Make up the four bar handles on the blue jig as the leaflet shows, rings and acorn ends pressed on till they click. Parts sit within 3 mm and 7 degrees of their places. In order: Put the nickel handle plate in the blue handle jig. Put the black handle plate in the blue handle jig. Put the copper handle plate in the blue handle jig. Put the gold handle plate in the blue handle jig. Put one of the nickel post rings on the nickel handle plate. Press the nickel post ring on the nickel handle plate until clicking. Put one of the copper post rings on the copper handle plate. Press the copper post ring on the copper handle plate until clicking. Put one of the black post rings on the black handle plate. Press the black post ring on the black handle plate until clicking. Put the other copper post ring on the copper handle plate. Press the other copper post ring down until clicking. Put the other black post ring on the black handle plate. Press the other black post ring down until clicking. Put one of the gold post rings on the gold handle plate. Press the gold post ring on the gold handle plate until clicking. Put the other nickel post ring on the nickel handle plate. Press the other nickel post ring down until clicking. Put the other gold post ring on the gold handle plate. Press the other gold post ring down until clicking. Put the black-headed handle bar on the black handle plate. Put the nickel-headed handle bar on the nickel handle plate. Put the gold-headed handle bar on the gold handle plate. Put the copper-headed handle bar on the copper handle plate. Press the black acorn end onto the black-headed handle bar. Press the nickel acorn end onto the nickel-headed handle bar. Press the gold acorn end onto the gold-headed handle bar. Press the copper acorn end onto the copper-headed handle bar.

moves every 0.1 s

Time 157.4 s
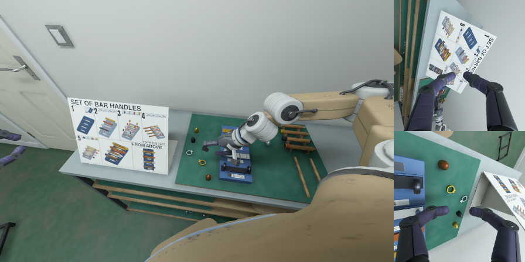C548 R513623330449584517414451487035t500474631i500526631e606552319 L390569301521567571466436569014t500516646i500485647e365523196 E474549

R480521504517466473500
R487526502514466474500
R492527500511467476500
R495525499508471480500e450500512
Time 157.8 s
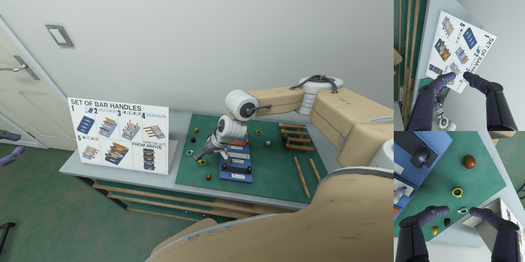C548 R508633331472595515422487439035t500474631i500526631e580555331 L390569301521567571466436569014t500516646i500485647e365523196 E474549

R497520499505477484500e460498508
R498516499503484488500e470498505
R499517500502491493500e480501502
R499520500e489506499
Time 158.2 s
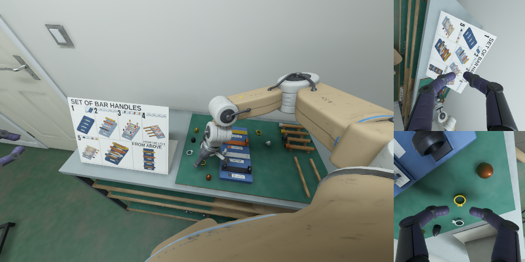C548 R507640331483597515435500424035t500474631i500526631e568554333 L390568300521567571466436569014t500516646i500485647e365523196 E474549

R500514500
hold
hold
hold
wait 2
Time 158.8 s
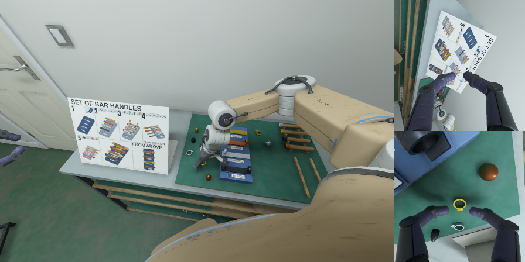C548 R506644332483597515435501424035t500474631i500526631e567556333 L390569301522567571466436569014t500516646i500485647e365523196 E474549

R502499499
hold
hold
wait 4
R501502498500496500500
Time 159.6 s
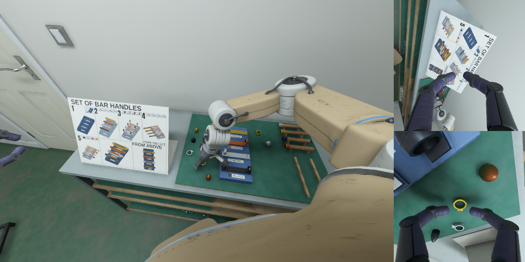C548 R507644331483597515435500424035t500474631i500526631e567556333 L390569301522567571466436569014t500516646i500485647e365523196 E474549

R501506498500493500500
R501509498500494500500
R501509499t500507500i500495500
R501507499
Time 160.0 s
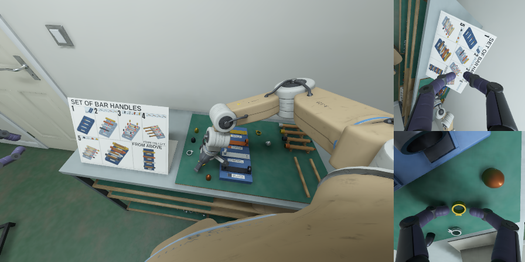C548 R507648331483598514440501420032t500476631i500525631e567558332 L390569301522567571466436569014t500516646i500485647e365523196 E474549

R501504499i500495500
Rt500497499i500498500
Rt500499499i500497499
Rt500502498i500494498
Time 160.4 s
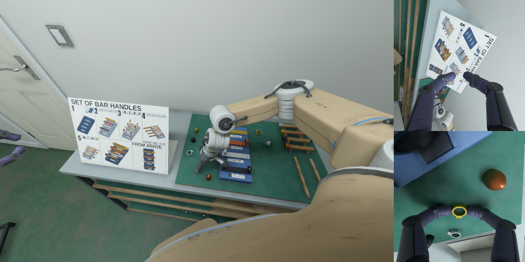C548 R506649331482597514440500420027t500478630i500521630e567559332 L390569301522567571466436569014t500516646i500485647e365524196 E474549

Rt500504498i500493497
hold
Rt500505499i500493498
Rt500502500i500497500
R501496500t500501500i500498500
